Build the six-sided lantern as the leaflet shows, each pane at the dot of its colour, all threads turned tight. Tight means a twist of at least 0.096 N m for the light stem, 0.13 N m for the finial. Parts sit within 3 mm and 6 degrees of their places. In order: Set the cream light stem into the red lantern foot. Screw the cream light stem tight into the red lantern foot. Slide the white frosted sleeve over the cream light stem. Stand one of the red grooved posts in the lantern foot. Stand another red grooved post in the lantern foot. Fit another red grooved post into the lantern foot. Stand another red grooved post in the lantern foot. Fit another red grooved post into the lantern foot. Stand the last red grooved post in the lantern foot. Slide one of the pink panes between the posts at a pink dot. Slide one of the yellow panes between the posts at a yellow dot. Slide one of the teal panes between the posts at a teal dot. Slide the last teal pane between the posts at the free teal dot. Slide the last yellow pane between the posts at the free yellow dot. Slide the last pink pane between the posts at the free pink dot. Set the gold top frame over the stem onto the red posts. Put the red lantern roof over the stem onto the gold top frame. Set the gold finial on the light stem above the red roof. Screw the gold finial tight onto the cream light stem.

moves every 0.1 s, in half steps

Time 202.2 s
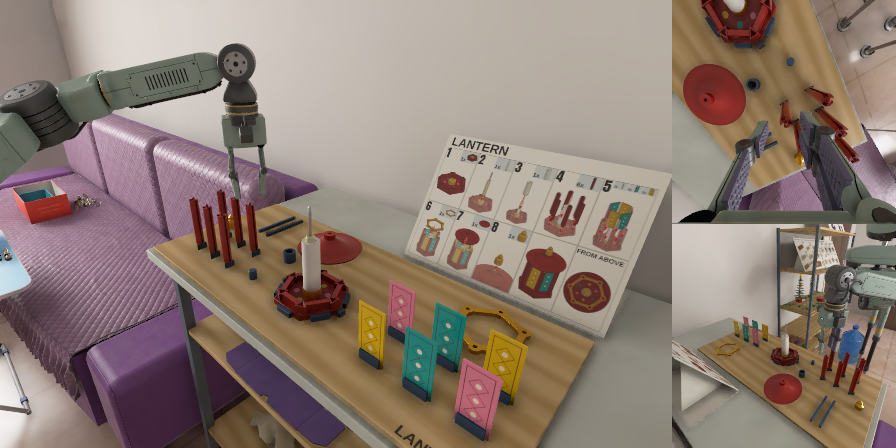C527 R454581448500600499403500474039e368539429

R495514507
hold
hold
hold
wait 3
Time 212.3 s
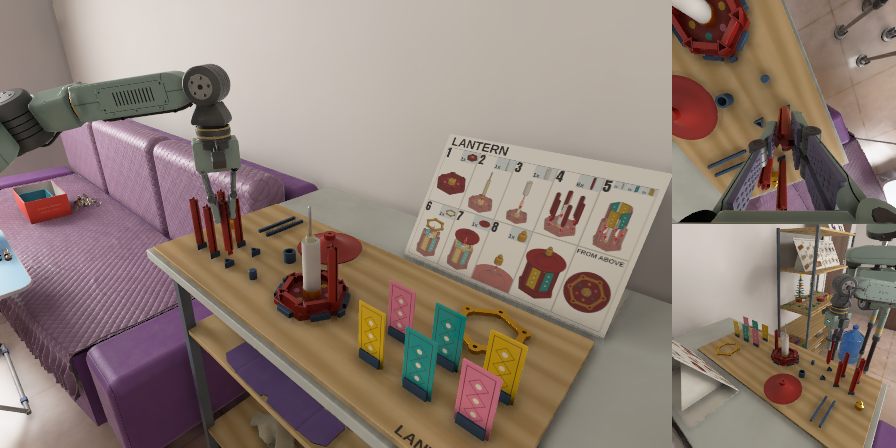C527 R443588435500600500405500468018e354542432

R548476451502468501500
R555490444500464500500
R559496439498460499500
R559500439498460499500
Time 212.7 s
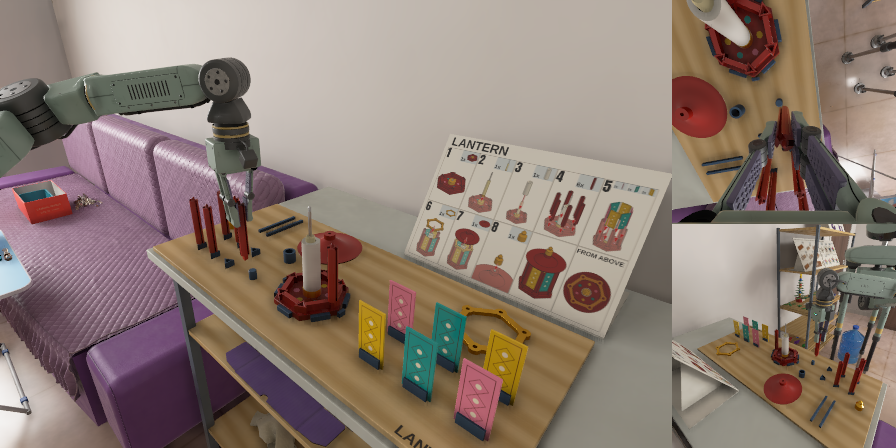C527 R456585422500600500418500442018e365538429

R559500439500460500500
R559500439500460500500
R559500439500460500500
R559500439501460498500
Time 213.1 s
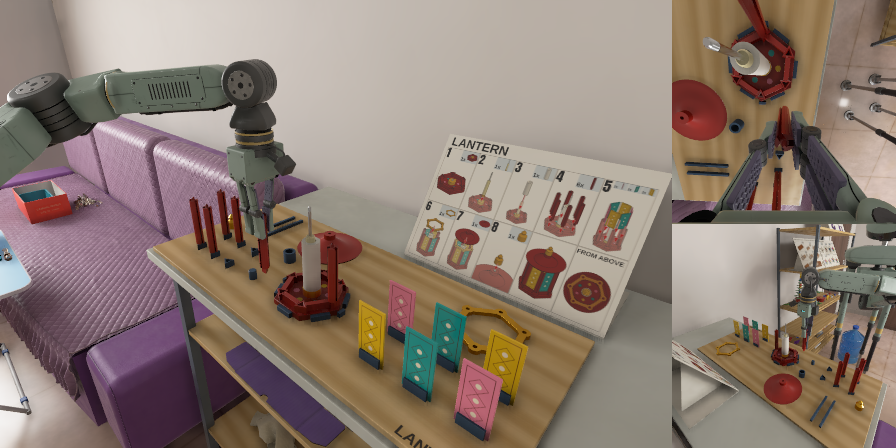C527 R468585410499600500438499422018e378535424

R560500437501460498500e566514476
R559500439501460498500
R558502440500462500500
R549500449500468500500
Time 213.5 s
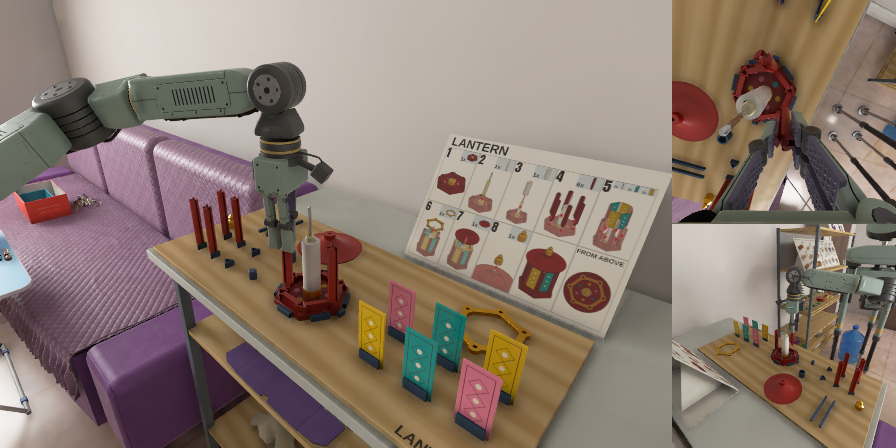C527 R480585398499600500461500408018e392537418

R540504458498474499500
R526512474500482497500
R514518488501490498500
R503514495
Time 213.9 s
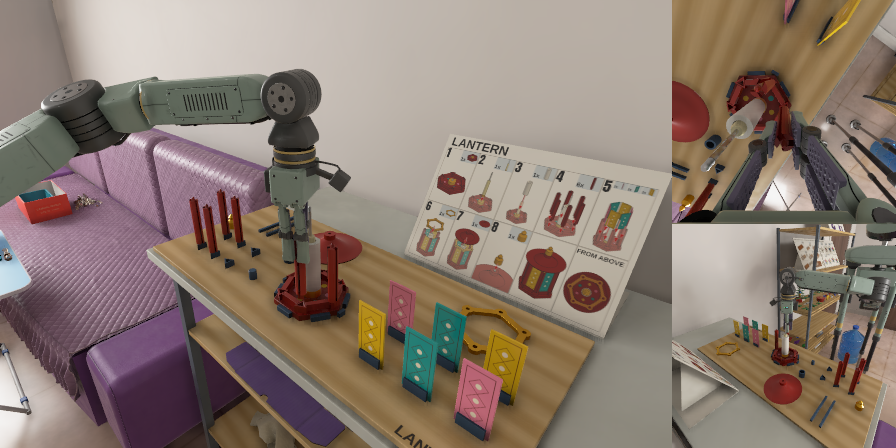C527 R485588393500600500472500404018e398537414

hold
hold
hold
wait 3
R500508500497500500500
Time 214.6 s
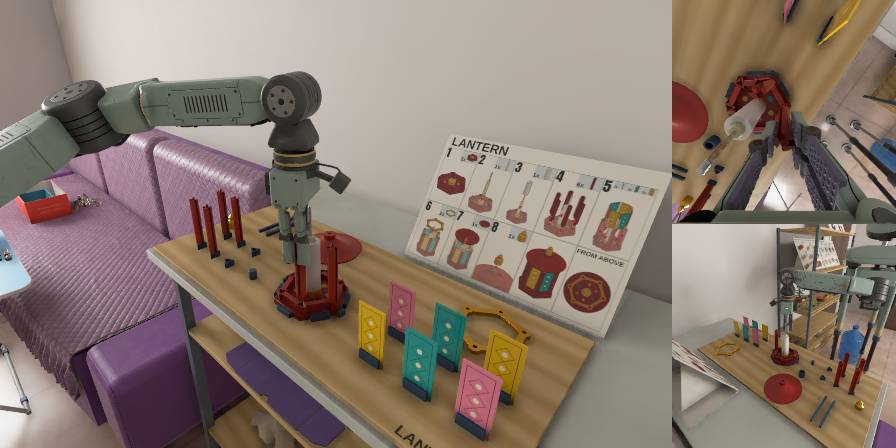C527 R485588393500600500472500404018e398537414

R499516502
R499520502
R500518500
R500516500
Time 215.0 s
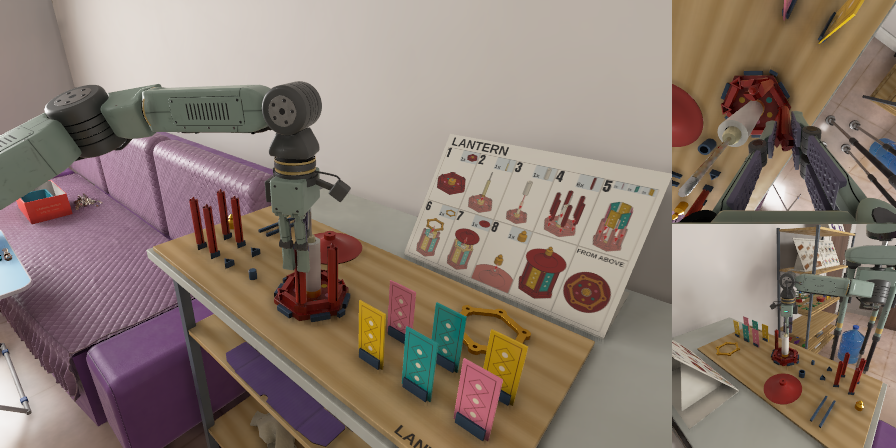C527 R485591393500600499472499404018e398539415

R500514500
R500510500
hold
hold
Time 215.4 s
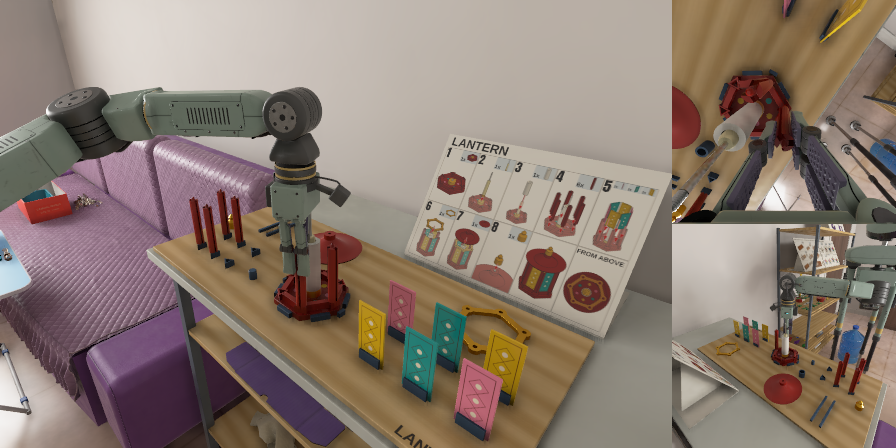C527 R485593393500600499472499404018e398540416

R500498500500500500514
hold
R500496500
R500494500
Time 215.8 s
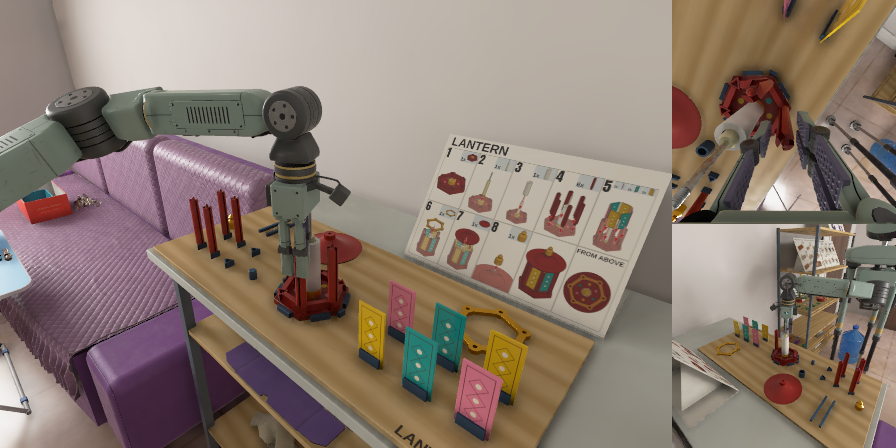C527 R485593393500600499472499404032e398540416

R500484500
R500468500
R500446500
R498432503500500500508
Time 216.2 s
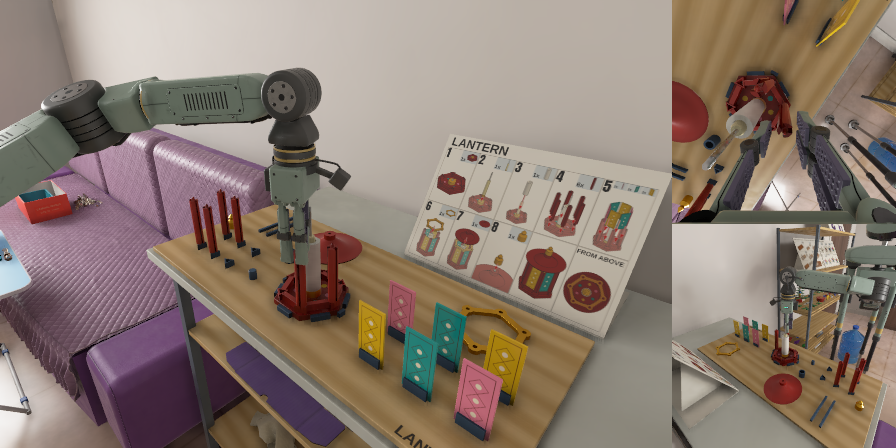C527 R485587393500600499472499404032e398537414

R488434516
R480448535
R465466559500498500500
R453480579
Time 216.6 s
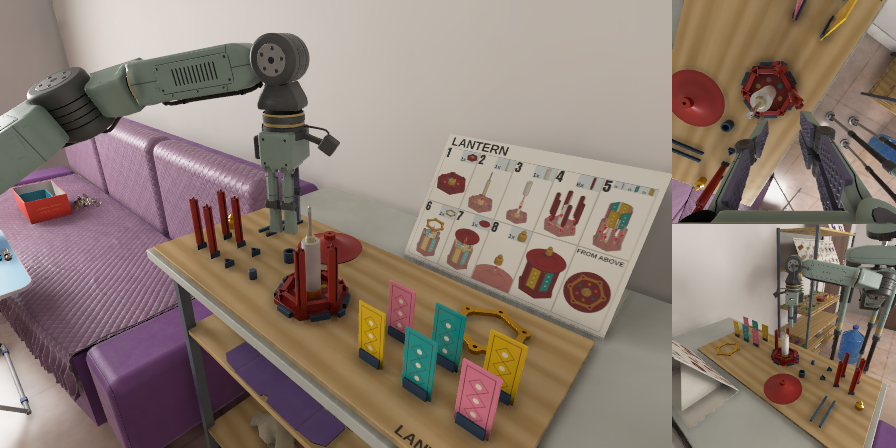C527 R481575399500600499472499404040e394532415

R445490591
R445498591
R445500594
R445500594
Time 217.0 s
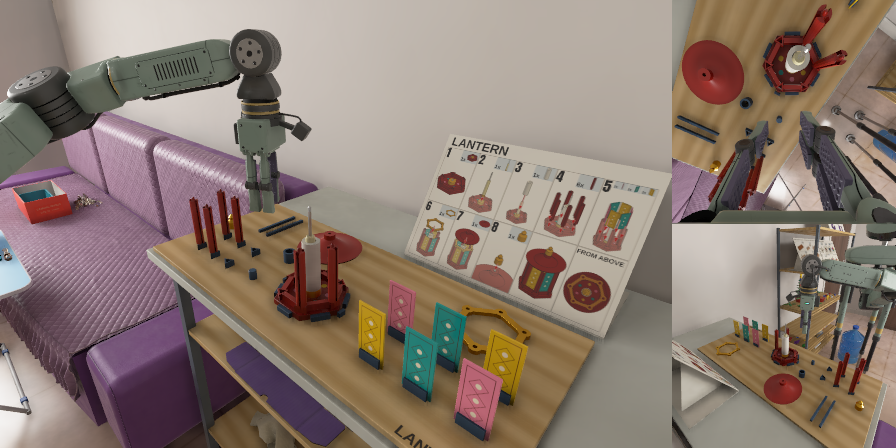C527 R468574420500600499473499404040e381533422

R444500595502498501500
R442500594
R442500594
R442502594
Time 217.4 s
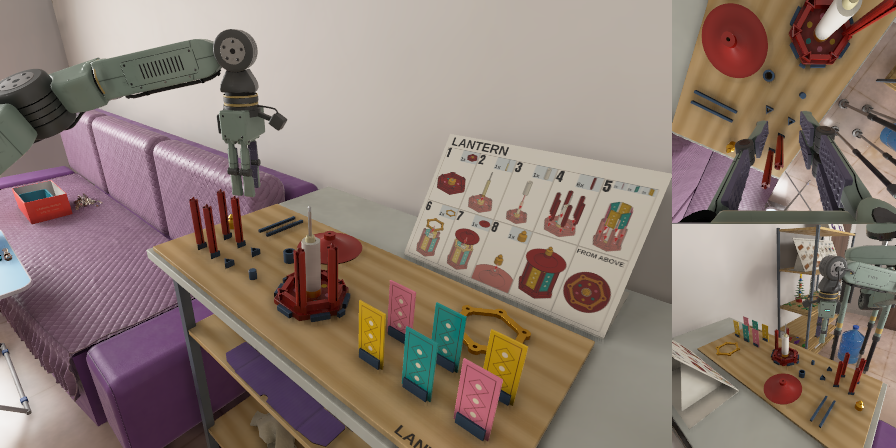C527 R457574437500600500474500404040e370534426

R446510589
R449518589
R455528576
R465530559
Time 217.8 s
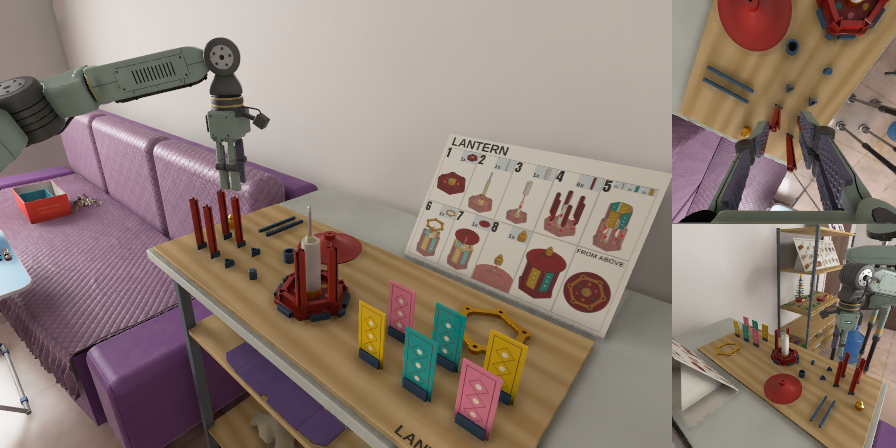C527 R445578456500600499473499404040e362537429

R478530538
R490524517
R497514505
hold
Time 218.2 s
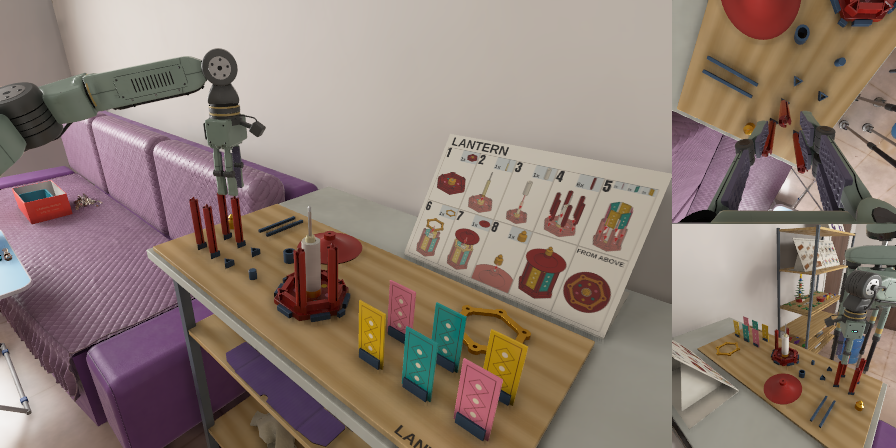C527 R443582460500600500474500404040e360540431

R500500500500498500500
hold
hold
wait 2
R501516498
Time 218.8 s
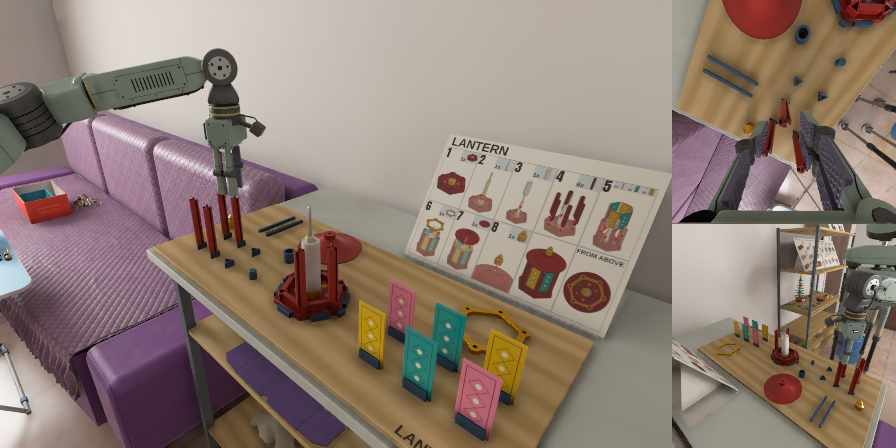C527 R443582460500600500474500403040e360540431

R500534500
R498554499
R500558500501500498470
R500550497
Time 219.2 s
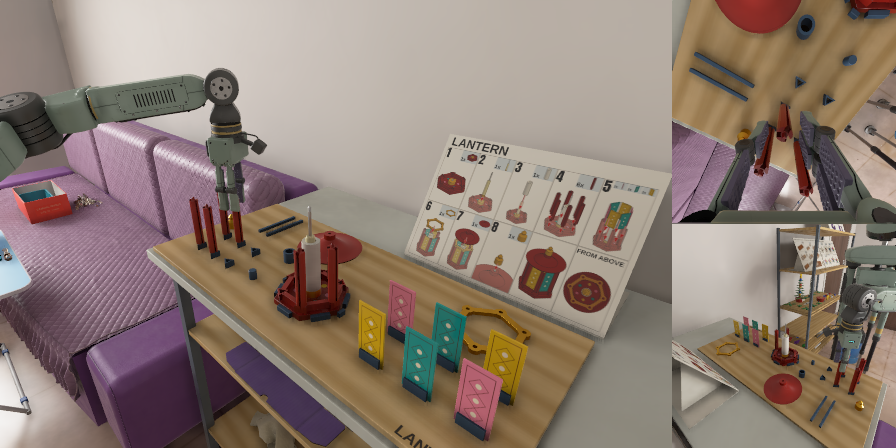C527 R443593460500600500474500403038e358544432

R500536500
R500518500
R500506500500502500500
hold
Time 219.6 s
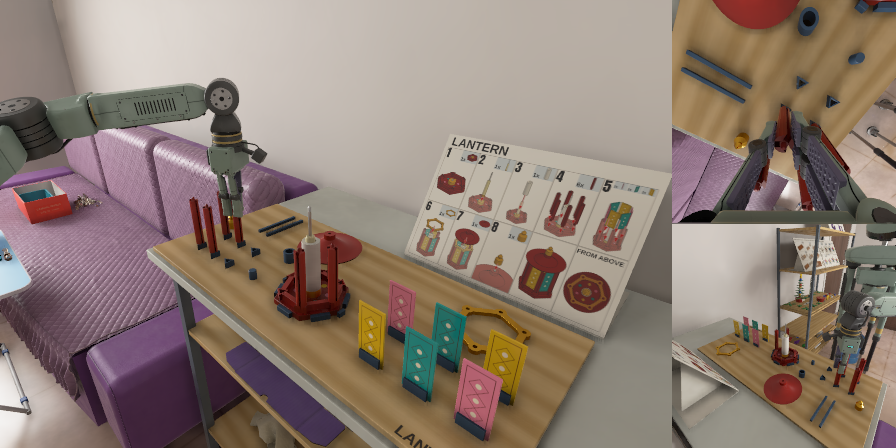C527 R443596460500600500474500404018e357546433

hold
hold
hold
R500484500
R501468498
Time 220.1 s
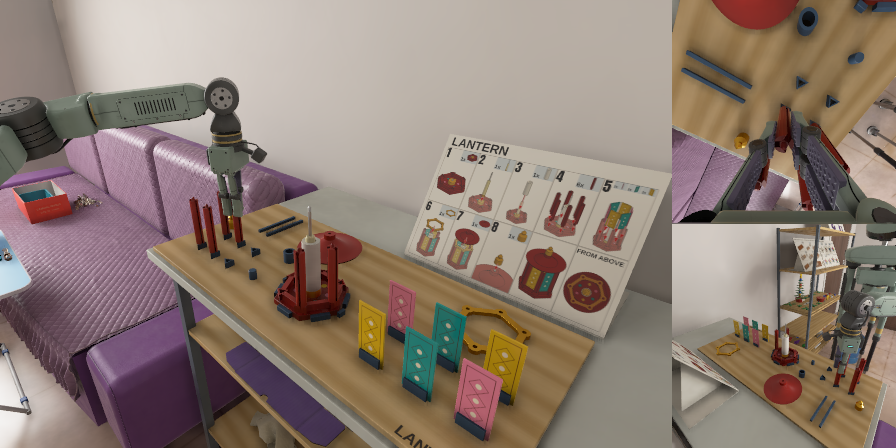C527 R443595460500600500474500404017e357545433

R510450493500504500500
R522446486500510500500
R541458473502520501500
R561480460500528500500
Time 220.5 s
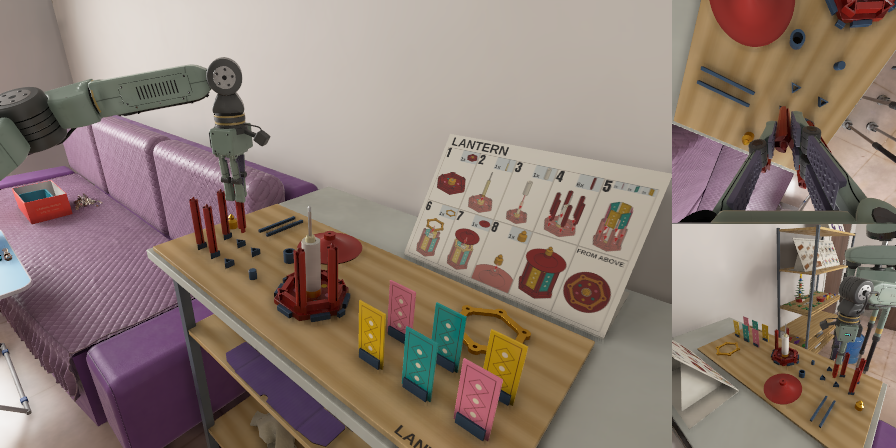C527 R447586457500600500467500406017e362541431

R574494452500534500500
R579500448500536500500
R581500445500538500500
R582500443500538500500
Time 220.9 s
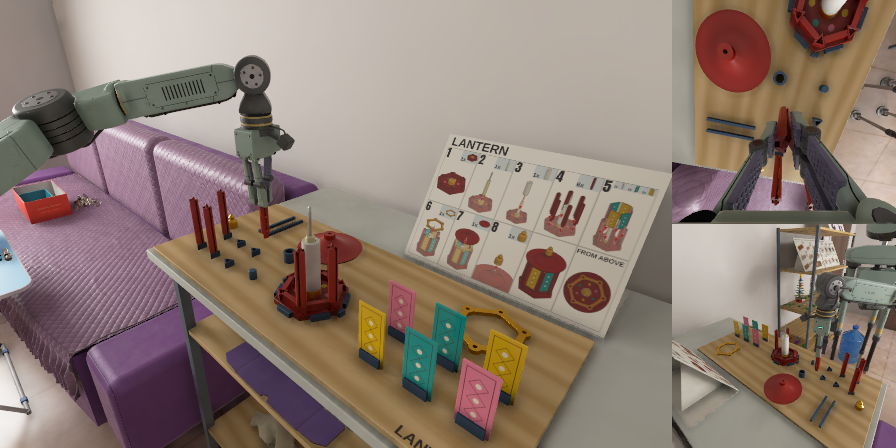C527 R464585446500600500444500417017e377542427

R580500447500536500500
R581500445501538498500
R581500442501538498500
R576500439501538498500
